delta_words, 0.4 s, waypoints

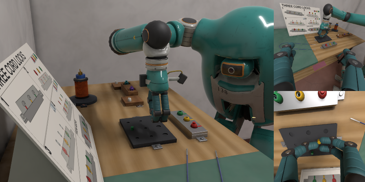R 49 291 684, 0 100 0, 22 0 -98, 2, tips 0 -11 129, 12 9 131, -12 7 130. L 383 122 549, -91 33 26, 24 -8 97, 126, tips 0 75 145, 12 -74 147, -12 -74 147. Base. Camera 338, 0 29 96, 100 2 0

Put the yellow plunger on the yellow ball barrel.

R right 72 down 3 away 48 tipaway 1 cw 3 close 1t500501499i500499499m500500500 L right 0
